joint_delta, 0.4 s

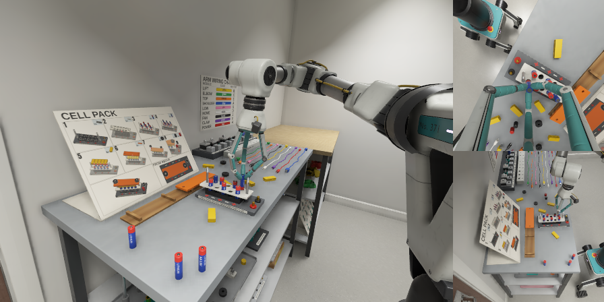R joints 125 52 -108 121 -79 85 -108, 433 -167 89, 8 -4 -100, 99 -11 8, 8, tips 0 -8 199, 10 6 199, -10 6 199. Torso joints 259. Base. Camera 278 393 325, 35 -90 -27, -93 -37 5

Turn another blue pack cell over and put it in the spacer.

R488500495504487490504492t500512496i483490493m519490491 B500500500
